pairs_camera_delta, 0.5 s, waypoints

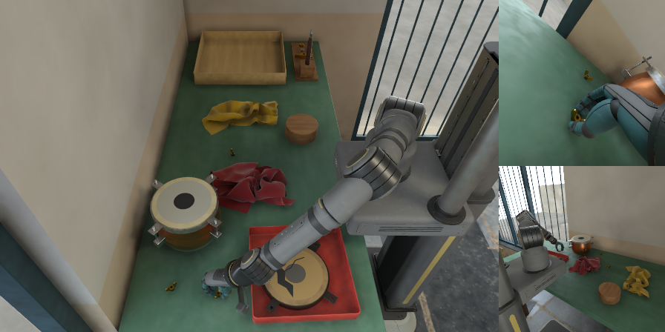R -83 331 971, 0 69 73, -94 -25 24, 22, tips 13 22 104, 18 57 105, 4 57 105. Base. Camera 945, 0 -69 -73

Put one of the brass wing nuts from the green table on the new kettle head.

position x=+0 y=+0 z=+0 grip=-17 thumb thumb_x=+0 thumb_y=+6 thumb_z=+0 index index_x=+0 index_y=-12 index_z=+0 middle middle_x=+0 middle_y=-10 middle_z=+0 | base forward=+0 left=+0 turn_left=+0.0
